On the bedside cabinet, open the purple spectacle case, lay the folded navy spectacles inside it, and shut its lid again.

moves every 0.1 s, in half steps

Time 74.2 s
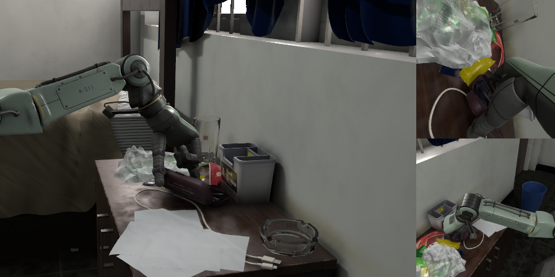C515 R488591507521587455563524574076t519491648i519620650m508552589r487548579e399544451

R505500506492500509500r500500496
R508502506489500509500m500500496r500500496
R508506506489500509500t503511502i501487502m500500496r500500497
R508500506492500509500t501507500i500492500m500500496r500500497
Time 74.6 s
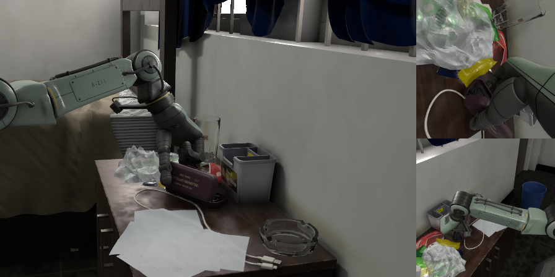C515 R489590509515584448561534572052t520507651i520603652m508552583r487548573e404540456

R506496508494500508500m500500496r500501497
R506498508492500506500t500503500m500500496r500501497
R508498509492500506500t500504499i500496499m500500497r500501497
R506498508492500506500t500505499m500501497r500501498
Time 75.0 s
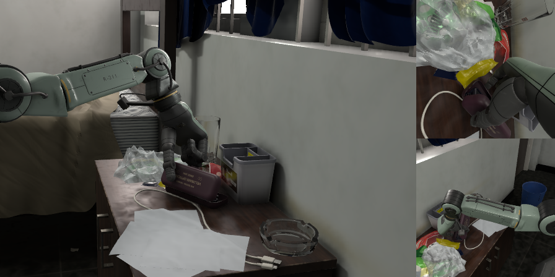C515 R490590510510582443559541569045t520512651i520598652m508553578r487549570e409536461

R505498506t500505499i501495499r500501498
R505500506498500504500t500511498i501489498r500502499
R504502505498500504500t500510498m500501499
R505502503t500510498i500490498r499501499
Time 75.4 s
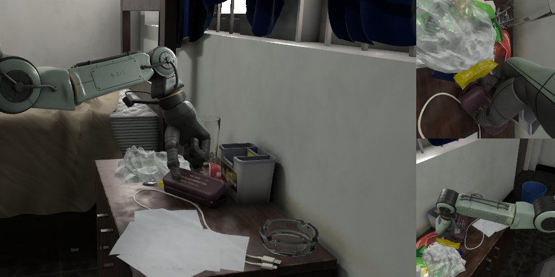C515 R491590512507580440558545568029t520522649i521588650m508554576r487551568e412533464

R505500506t500499499i499503500
R504500505i499506501m500499501r500500501
R504502505i499505501m500499506r500498506
R504502505t499496501i499504501m500499508r500500508
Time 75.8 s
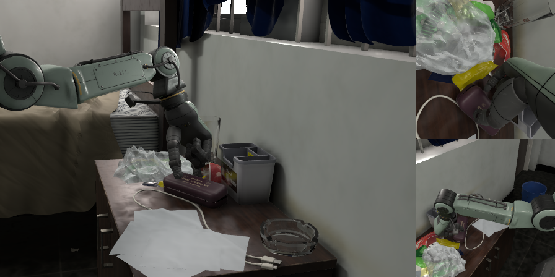C515 R492590513507580440558545568031t520522648i520591650m508553578r486551569e413532465

R504500505t499500501i499500500m500499512r500498510
R504498505502498499500i500499500m500500507r500499506
R505498506507494497500t500501500m500500505r500498504
R504498505512492493500t500502500i500498500
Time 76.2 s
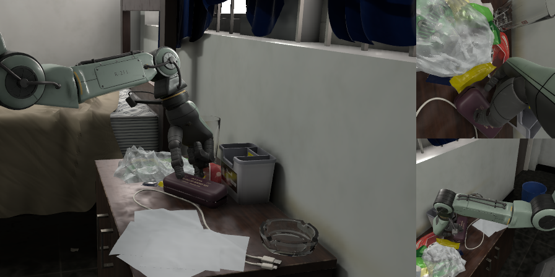C515 R493590514509581442557543570031t519521649i520591650m508553588r486549579e413532465

R503498503515494490500t500506499i500494499m500499500r501500500
R503500503517494489500t500502500i500498500m500500501r501500500
R503500503516492487500t500501500i500498500
R501502504511494491500t501506499i501494499m500501499r500500499
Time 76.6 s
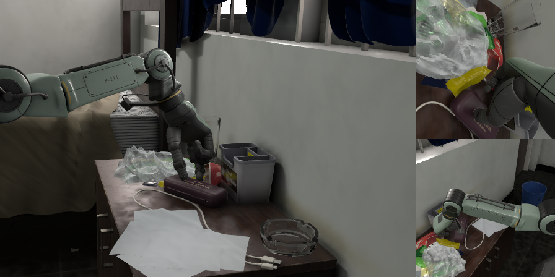C515 R494589516519586453556530578028t519523649i520588650m508552589r487548579e408537459

Rt501513498i501488498m500500496r500500496
Rt502516498i502487498
Rt502500501i499505501m500500502r500500502
Rm500500503
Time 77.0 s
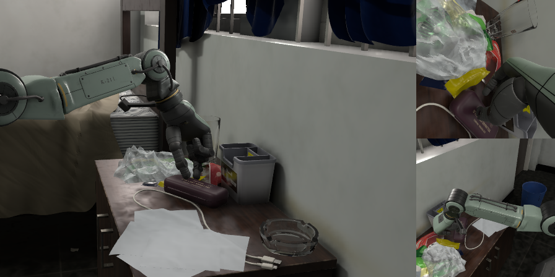C515 R495589516521587455555528579017t517529648i521578649m508552586r487548577e407538458

R499498498t504494501
R499480496t504498500i499501500m500500501
R497456493502500499500t502497500i500503500
R487438487503500500500t500495500i500506500
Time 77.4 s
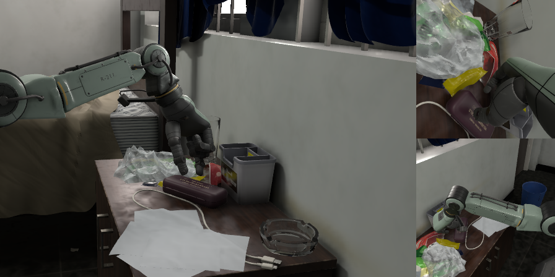C515 R494584515521587455555527579026t521525649i520587650m508552589r487549580e407538458

R478434476511504501500t499492500i500509500
R472436466523510502500t499490500i500510500
R467442457528514503500t500489500i500511500
R466444455531514503500t500489500i500511500
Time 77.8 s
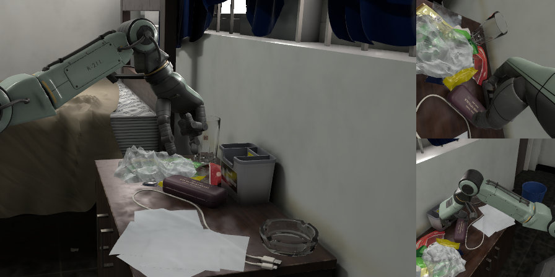C515 R488571509518593468560516579043t520513649i520599650m508552589r487549580e402543450

R466446455532514505500t500489500i500511500
R466448455532516505500t500489500i500511500
R473462467524512504500t500490500i500509500
R487484484
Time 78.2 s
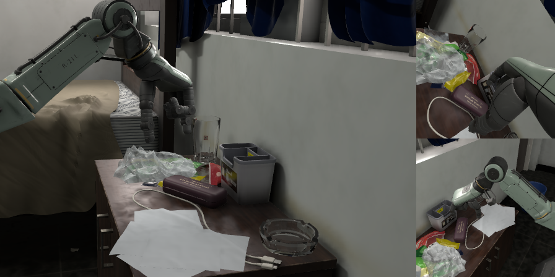C515 R481560501514598488567499574064t520499649i520613650m508552589r487549580e396548441

hold
hold
hold
hold
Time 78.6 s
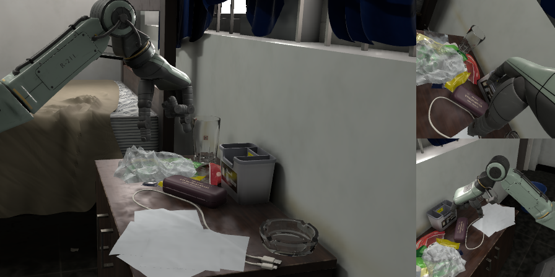C515 R481560501513598488567500574068t520496649i520615650m508552589r487549580e396548441

hold
hold
hold
hold
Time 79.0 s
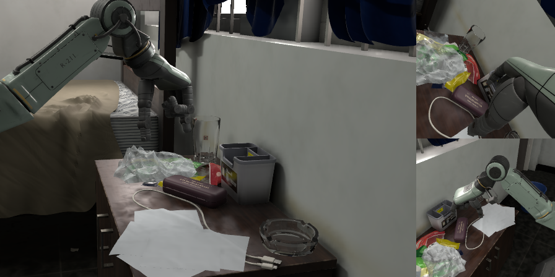C515 R481560501513598488567500574068t520496649i520615650m508552589r487549580e396548441

hold
hold
hold
hold
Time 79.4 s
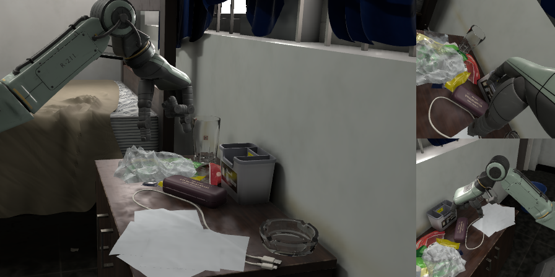C515 R481560501513598488567500574068t520496649i520615650m508552589r487549580e396548441

done
